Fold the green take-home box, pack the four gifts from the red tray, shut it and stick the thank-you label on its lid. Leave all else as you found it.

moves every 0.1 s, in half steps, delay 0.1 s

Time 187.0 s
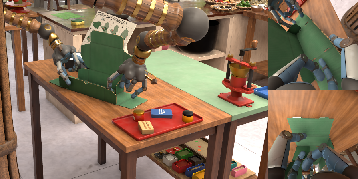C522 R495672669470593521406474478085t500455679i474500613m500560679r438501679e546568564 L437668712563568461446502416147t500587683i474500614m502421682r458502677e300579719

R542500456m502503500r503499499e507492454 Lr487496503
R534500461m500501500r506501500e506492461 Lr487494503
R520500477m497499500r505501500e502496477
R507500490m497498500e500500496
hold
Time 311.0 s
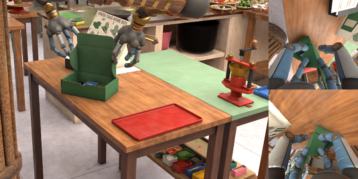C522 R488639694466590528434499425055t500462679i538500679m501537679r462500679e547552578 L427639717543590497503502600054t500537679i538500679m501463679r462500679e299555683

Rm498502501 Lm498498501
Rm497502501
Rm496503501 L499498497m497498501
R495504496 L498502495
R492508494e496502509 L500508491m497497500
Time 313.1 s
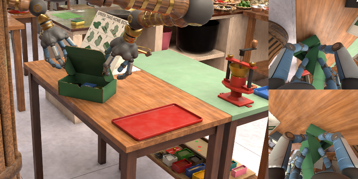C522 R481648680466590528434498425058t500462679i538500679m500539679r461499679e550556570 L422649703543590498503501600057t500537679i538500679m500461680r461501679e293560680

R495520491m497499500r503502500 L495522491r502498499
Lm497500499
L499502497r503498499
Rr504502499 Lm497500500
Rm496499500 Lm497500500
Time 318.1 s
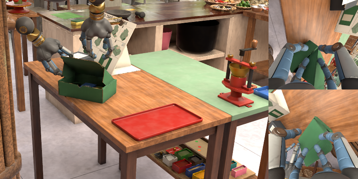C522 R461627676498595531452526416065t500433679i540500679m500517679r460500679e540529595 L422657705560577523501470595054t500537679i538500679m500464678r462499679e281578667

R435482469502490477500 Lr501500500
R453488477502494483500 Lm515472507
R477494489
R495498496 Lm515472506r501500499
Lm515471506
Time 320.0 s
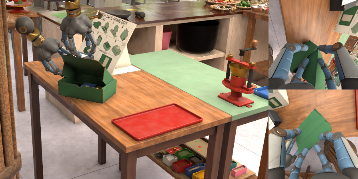C522 R445624669511596527465530411065t500433679i540500679m500517679r460500679e528525611 L422657705560577523501470595055t500537679i538500679m500463679r462500679e281578667

R491532473534500485500
R490534471546500483500i500501500r500501500e465526536 Lr500499500
R491536473552500481500r499502501e451542550 Lr499500500
R492536480552500481500i499502500r499503501
R494534486544500483500m501500500r499504501 Lm516469505
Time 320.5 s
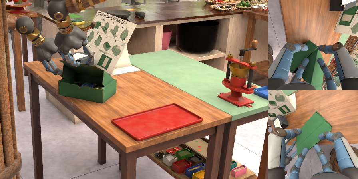C522 R443633663522582553470558424065t500433679i540499679m500517679r461499679e522532618 L422657705560577523501470595055t500537679i538500679m500463678r463500679e281578667

R496530489538500485500i499503500r498505501
R497530492538500485500m500498500 Lm517468505
R498524495530500488500m500496500r497505501
R499512497517500493500m499493498r496504500
R502504501
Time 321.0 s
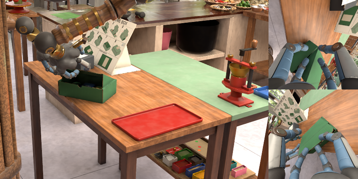C522 R442639660530555578479583449068t500433679i539501679m501520681r461501679e508550627 L422657705560577523501470595055t500537679i538500679m500463678r463500679e281578667

Lm517468506
hold
R502498501488502503500
R500494500464502514500
R502492501447500521500
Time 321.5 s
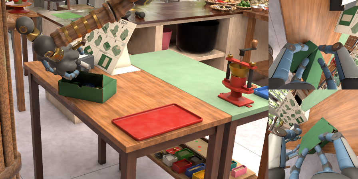C522 R442640660531556577479583448067t500433679i539501679m500520681r460501678e508550627 L422657705560577523501470595055t500537679i538500679m500462679r463500679e281578667

R505490504445500522500
R504492506450500520500i502500500m500497497r501500501
R503496508456500517500i503501500m501497497r502501501
R501500507467498513500i504502501m501495497r503502502
R504506506482498509500i504504501m501491495r502504501e513486486 Lm518468505
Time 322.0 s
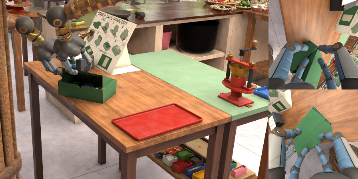C522 R442639661520586547468551420069t500433679i539499679m500522681r460498679e522534617 L422657705560577523501470596056t500537679i538500679m500462679r463500679e281578667

R506512505i503505501m500488494r501506501
R505516507i501505501m499488494r498507500
R507518508506502496500
R507516508512502495500
R507516508517500493500i499497500m499490496r498499499
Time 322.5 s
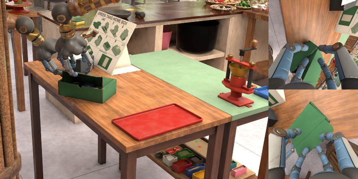C522 R442642662515592537466540415073t500433679i540502679m501525682r462501679e523534616 L422657705560577523501470595056t500537679i538500679m500462679r463500679e281578667

R505516507522500491500i498496500r497497499
R503514508521500493500i497495500r495495499
R502508505513500495500i497499500r494497501
Ri499504500r494500502
Ri501509500r497504502
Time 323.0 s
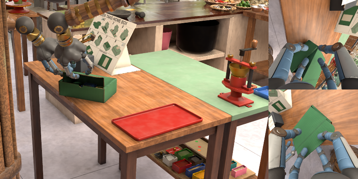C522 R443645663520585549468553421070t500433679i538495679m501523681r460497678e521539618 L422657705560577523501470596056t500537679i538500679m500462679r463500679e281578667

hold
Ri504507501m500504500r506506500
Ri506509501m500505500r507507500
Ri507509501m500506500r507508500
Ri508507502m499500499r506506500
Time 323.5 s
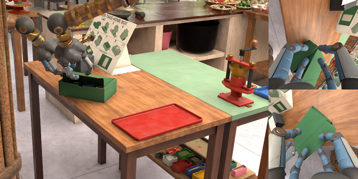C522 R443645664520584550469554422075t500433679i539501678m501528682r460501679e521539618 L422657705560577523501471596056t500537679i538500679m500462679r463500679e281578667

Ri506503502m499494497r503501499
Ri504498502m498489497r499496499 Lm518469506
Ri497494500m499492499r495493500
Ri494492499r494495500
Ri492493498m500492498r497498500
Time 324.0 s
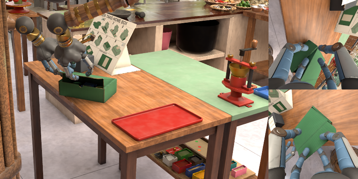C522 R443645663521584550469554422076t500433679i542501680m500528682r463501679e520539619 L422657705560577523501471596056t500537679i538500679m500462679r463500679e281578667

Ri493497498m500491497r499501500
Ri500503500m501492497r499503501
Ri503505501m501493496r498504501 Lm517469505
Ri504504501m501496497r498506502
R500502496497498501500i505504501m501499498r497508502
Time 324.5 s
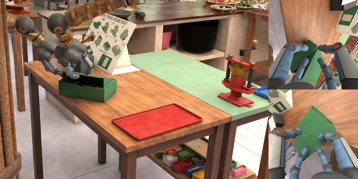C522 R443645663520584551469554422071t500433679i536497678m500523681r461498678e521539618 L422657705560577523501471596056t500537679i538500679m500462679r463500679e281578667

R496502489495496502500i508506502m500499498r496509502
R492508485492494503500i510508502m500498498
R490516484
R493524488495498502500
R491528487493500501500i496497500m500492498r500498499
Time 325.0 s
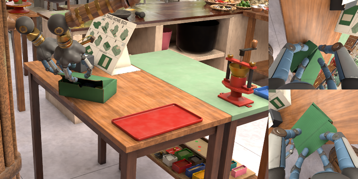C522 R442647662518586548470552420077t500433679i542502679m501529682r460501680e521540618 L422657705560577523501471596056t500537679i538500679m500462679r463500679e281578668

R492528489493500501500i494495499m499491498r500497498 Lm518470504
R491530491495498502500i492494499r499497498
R492532494496498503500i492499499m497489496r498501499
R492534494496500503500i494504499m496488495r497506501
R492532494499500502500i499509500m495489495r497509503
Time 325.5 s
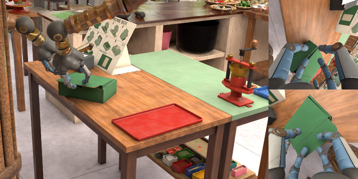C522 R440655660517588545470548418074t500433679i537494678m502526682r462495677e519545619 L422657705560577523501471596056t500537679i538500679m500461679r463500679e281578668

R493528497505500498500
R495526496511500496500i506507501m500496498r499506502
R495528496512500497500i509509501r499509502
R497530496512500497500i511509502m498492496r499509502 Lm518471505
R499526497513500495500i512509503m497488495
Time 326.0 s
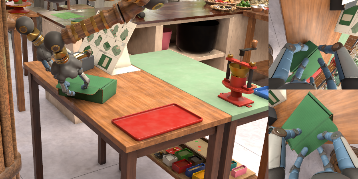C522 R439662660519583552471556422080t500433679i538495677m502533684r464496677e517553620 L422657705560577523501471596056t500537679i538500679m500461679r463500679e281578667

R499522497514500494500i509509503m496487495r495509503
R502516501516500494500i505509503m497487495r492508503
R503514504516500494500
R505512504519500494500i496499501m502496498r499494500 Lm518472505
R504508506519500494500i493495500m505499499r502491498e476522508
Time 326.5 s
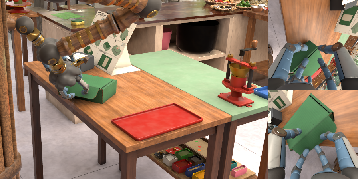C522 R438665660524574563475568431071t500433679i543503679m498524681r458507680e512561621 L422657705560577523501471596056t500537679i538500679m500461679r463500679e281578667

R504508506519500494500i493491500m508500499r503491498
R503508508521500494500i493491500m508500499r501498499
R507508508526500493500i497494500r500501500
R505506507523500493500i501499500m502499501
R504502506513500495500i504504500m496500502r500502501
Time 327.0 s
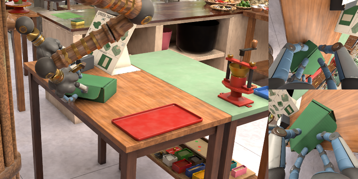C522 R439667661528559576480581445072t500433679i535493679m506524680r460499679e506569623 L422657705560577523501471596056t500537679i538500679m500461679r463500679e281578667

Ri504506500m491498501r500501500 Lm518473505
Ri503505500m491499501
Rm491498500
Rm491499499
R503498508504500500500m491499499
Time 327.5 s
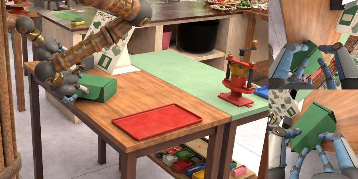C522 R439667661529557577481582447072t500433679i539500679m501524682r460500679e504571623 L422657705560577523501471596056t500537679i538500679m500462679r463500679e281578667

R502492510505500498500m492499498
R502482510m494498498
R502470510m497497497
R504464511m502495498 Lm517474506
R505462513m505493498
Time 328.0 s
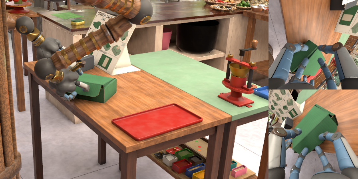C522 R440663662529555578481583448074t500433679i539500679m497527680r460500679e505569624 L422657705560577523501471596056t500537679i538500679m500461679r463500679e281578667

R507460517m507493499
R508462520m509494500
R508468520500500500500m506495500
R508474520497500501500m498498500
R508480520496500505500m491500500
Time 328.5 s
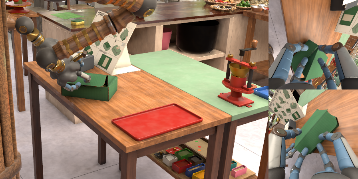C522 R441655666529556578481583447070t500433679i539500679m509522681r461500678e508561624 L422657705560577523501471596057t500537679i538500679m504461680r463500679e281578667

R508486520493500505500m491502500r498501502 Lm512475504
R507492521488500505500m491504500r497500502 Lm511475504
R508496520484500506500m491505500 Lm510476504
R510502520481500506500m491503499r495496503 Lm509476504
R509504518484502506500m494499498r494493503 Lm508477504
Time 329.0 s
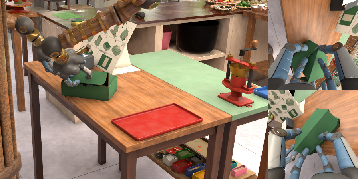C522 R442652670525566570478575437076t500433679i539500679m498528682r462503678e513554623 L422657705560577523501471596057t500537679i538500679m504461680r463500679e281578667

R508504511492502503500m502497499r493491503
Rm506496500r492491502 Lm507477505
Rr492491501 Lm506478505
hold
Rm501499500r493495500 Lm505478505
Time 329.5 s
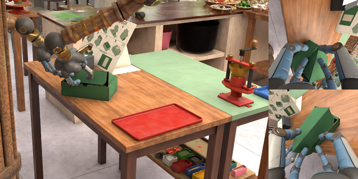C522 R443653671524571566476570433073t500433679i539500679m499525681r460498679e515551622 L422658705560577523502470596057t500537679i538500679m503461679r463500679e281578667

Rr494499501
R502500505r495502502 Lm504479505
R503500508r497505502
R503504508r499507502 Lm504479505
R505510507r501505502 Lm503480505
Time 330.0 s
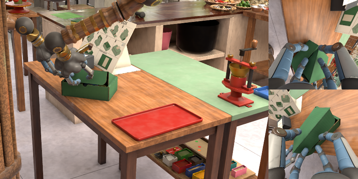C522 R443653672524571566476571433072t500433679i539500679m500524681r460502678e515551622 L421658705559577523502470595057t500537679i538500679m502461679r463500679e281578667

R505512504r501500502
R506514505r499494502 Lm503480505
R506516505r496491503e494506504 Lm503481505
R505518504r490491504e490506506
R501514503r488492503 Lm499493502
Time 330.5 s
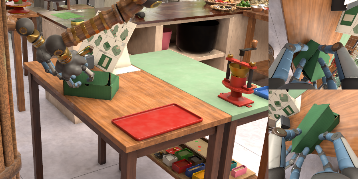C522 R443656673524571566476571433072t500433679i539500679m500524681r466499678e515552622 L422659705559577523502470595071t500537679i538500679m505447683r462503679e281578667

Rr488496503 Lm499501500r501496500
Rr487502504 Lm498505499
Rr487507504 Lm497508498r502494500
Rr487509504 Lm496510498
Rr487509503 L498500499m495511497r502493499
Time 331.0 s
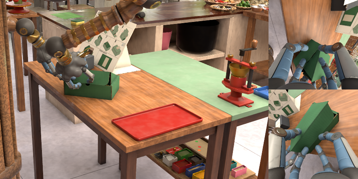C522 R443658673524571567476571434072t500433679i539500679m500524681r463499678e514553622 L422659705559577524501469595067t500537679i538500679m504450682r461503679e281579667

Rr488507503 L492496498m495510497r502493499
Rr489502503 L491492500m498507497r503493499
Rr493494503 L498488504r504494499
Rr497491502 L509484504
Rr503491501 L516480503
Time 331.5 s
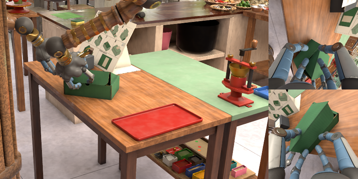C522 R443658673524571566476571433072t500433679i539500679m500524681r455507680e514553622 L421658706559577524501470595056t500537679i538500679m499462679r462497679e280578667

Rr509491499 L519482502r500502500
Rr511491497 L521490499r499504500
Rr512493496 L517500497
Rt500501500r508498497 L510508498r499502500
Rr502505498 L503514499
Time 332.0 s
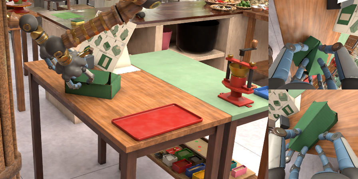C522 R443658673524571566476571434072t500432679i539500679m500524681r466493677e514553622 L426655706559577524502470595056t500537679i538500679m500462679r463499679e284577670

Rr494509501 L501516498
Rr491509502 L500514496
Rr488509504 L501514498m501498502
Rr487507504 L503514499
Rr488502503 Lm504494504
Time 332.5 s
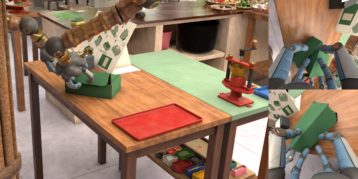C522 R443658673524571566476571434071t500433679i539500679m500524681r461505678e514553622 L426658706559577523502470595051t500537679i538500679m497467676r462500679e285579669

Rr490495503 Lm505492504
Rr495491502 L502508501m506490505
Rr501491502 Lm506489505
Rr508491500 Lm507487506
Rr510491498 Lm508486506
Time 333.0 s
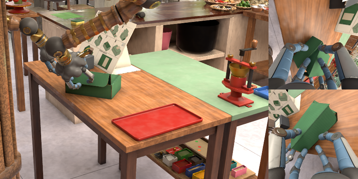C522 R443658673524571566476571433071t500433679i539500679m500524681r454500681e514553622 L426658706559577523502470595050t500537679i538500679m497468676r462500679e285579669

Rr513493496 Lm508485506
R503498499500496500500r509498496 Lm509484506
R499494497503486499500r504505497 L503506499m510483507
R496488494504484500500r496509499 L503502499m511482507
R493482492504490500500r491509502 L501494498m511481507
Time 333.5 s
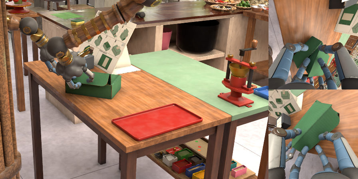C522 R443657673521570568479571433071t500433679i539500679m500524681r468495676e515551622 L426658706559577523502470595051t500537679i538500679m497467677r462500679e285578669

R489478495505496498500i501500500r493504503 L503488499m510481506
R487474498505500498500r496499502 L503484504m508482505
R487474498 L504488506496500503500
R492480498r500498500 L503496508487496505500m503489502
R496486500 L505502509479494507500m502494500
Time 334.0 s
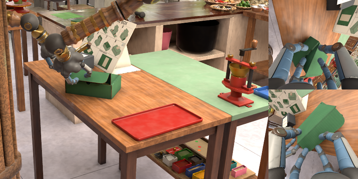C522 R440651673519567571483574435072t500433679i540500679m500524681r460501679e514549623 L426655708558579522501472596064t500537679i538500679m508453683r462500679e286575671

L505506509476494508500m501497499
L505506509476494508500m499500499
Ri499500500 L505506509476494508500m498503499
L504504511477494507500m496505499
L502506510477492507500m493509498
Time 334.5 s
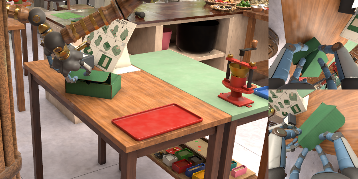C522 R439650673519567571483574435072t500433679i540500679m500525681r460500679e514548623 L427657711551586506497495600065t500537679i538500679m507453681r462500679e293568677

Rm500499500 L502506510476492508500m493508498
L505504509476494508500
L504504506486496506500m498503499
L502502501504498502500m498502499e509496504
L500498496517500497500e489492499
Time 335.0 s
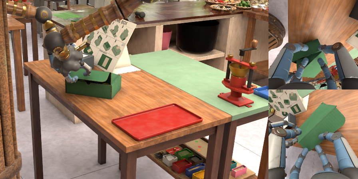C522 R439650673519567571483574435071t500433679i539500679m500524681r460500679e514548623 L427659713546589493491512599056t500537679i538500679m501462679r462500679e301568680

Rm500501500 L499496493521500494500m498501500
L499498493521500494500
L500500496521498494500
L501500494523498493500
L500498491525500494500
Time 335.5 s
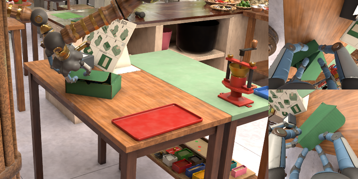C522 R439650673519567572483574435071t500433679i539500679m500524681r460500679e514548623 L427658713549587508491496600055t500537679i538500679m500463678r462500679e296567679

L498498490525500494500
L500498491526500493500m500498501
L500500491526500493500
L500500491528500493500m501497502
L501500494528500493500m501496502
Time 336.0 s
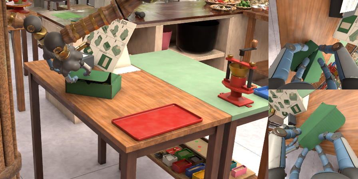C522 R439650673519567572483574435072t500433679i539500679m500524681r460500679e514548623 L426658712555579527490474596053t500537679i538500679m499465678r462500679e289575673

L501502494528498493500m501495502
Rm500501499 L500506496522498495500m502494502
L502512496
Rm500502499 L503516499m503492503
Lm504490504
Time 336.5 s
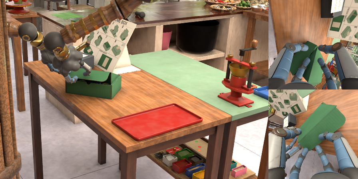C522 R439650673519567572483574435072t500433679i539500679m500525680r460500679e514548623 L426657711559570541489457589050t500537679i538500679m498468676r462500679e284587664

Lm505488505
Lm506486506
Lm507485506
Rm500501499 Lm507483507
Lm508482507
Lm509481507
R503498499 Lm509480507
Lm510479507
Lm510478507
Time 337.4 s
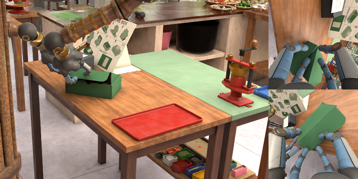C522 R439650673519567572483574435074t500433679i539500679m500527679r460500679e514548623 L426657711559570541489457590050t500537679i538500679m497468677r462500679e284587664

Lm511477507
Lm511476507
R502500505 Lm511475507
R503500512500504500500 Lm512474507
R504494515 Lm512473507
R505486513m499499500 Lm512472507
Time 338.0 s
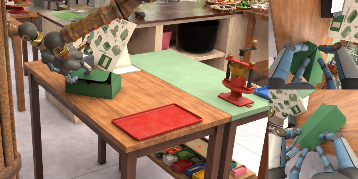C522 R439650675520567571482574435075t500433679i539500679m501528679r460500679e514548623 L426657711559570541488457590051t500537679i538500679m498467677r462500679e284587664

R505482512504502500500m499498501 Lm512471507
R504486511510504498500m498498501 Lm513471507
R503500508515504496500m498497500 Lm513470507
R503512508519504494500m498497499 Lm513469507
R503518508519504494500m498497498 Lm513468507
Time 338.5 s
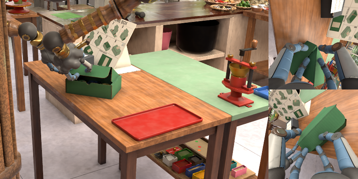C522 R440647677523563574482578440074t500433679i539500679m500527680r460500679e512548624 L426657711559569541488457590052t500537679i538500679m499466678r462500679e284587664

R504518511516504494500m498498498
R505518512510504498500m500500498 Lm514467506
R506518514m501502499r499499502 Lm514467506
R507516517497500501500m502502501 Lm514466506
R509514518493500501500
